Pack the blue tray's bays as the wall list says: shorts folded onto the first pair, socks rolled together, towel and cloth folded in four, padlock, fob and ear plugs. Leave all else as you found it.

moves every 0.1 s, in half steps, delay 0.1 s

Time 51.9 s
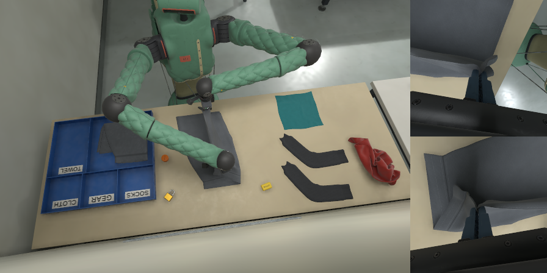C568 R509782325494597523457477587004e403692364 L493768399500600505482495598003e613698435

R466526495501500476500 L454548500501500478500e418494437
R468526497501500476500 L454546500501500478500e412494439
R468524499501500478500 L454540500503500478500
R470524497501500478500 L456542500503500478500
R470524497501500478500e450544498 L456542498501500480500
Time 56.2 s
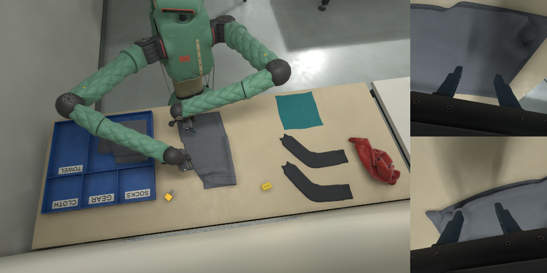C568 R470795330529595508468502595060e345706377 L479793384527596504487500599060e577700410

R488498548495510514500e496508498 L583498475499502514500e594530543
R490502548499512516500e506502496 L577502475499502514500e582532541
R490508552499512516500 L571508475499500514500
R492510560499510516500e512502492 L575512475497500514500
R492514564501510518500e511518486 L573518475497500514500
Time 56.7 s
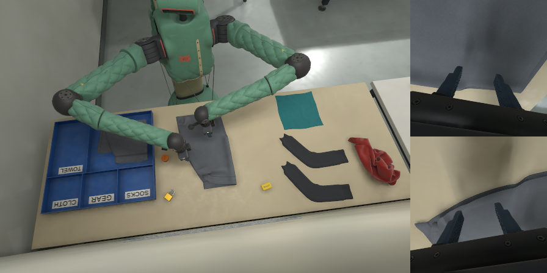C568 R467796343516599501478503598060e343703379 L501795376513599502489500599060e603707423

R492518566501512518500 L571522475498500512500
R496520564501510514500 L563524478498500510500
R496518558500508512500 L555522482498500510500
R498514544500506510500 L542516488498500508500
R499508532500504508500 L530510493498500506500
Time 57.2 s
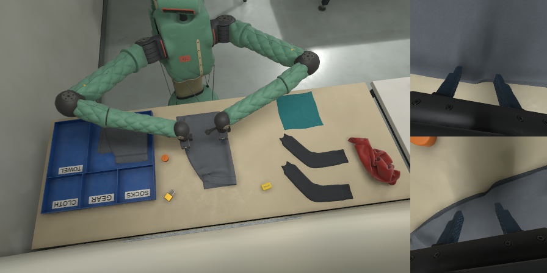C568 R465802359502600500487500599060e346703377 L518801370502600500489500599060e620717435

R499504518500502504500 L514504495e506510504
hold
R500496502
hold
R502498502 L502498502
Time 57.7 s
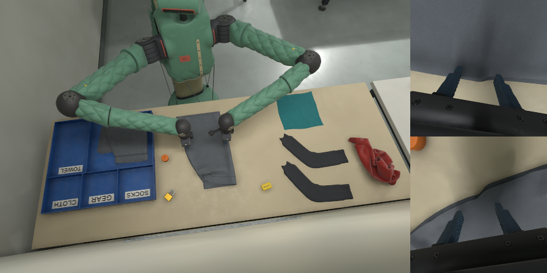C568 R465803362500600500488500599060e348703377 L521803369500600500489500599060e623718437

R502506502e514502491 L502506502
R500516502 L502516502
R500518502 L500520502
R500520500 L500520502
R500518500 L500518502
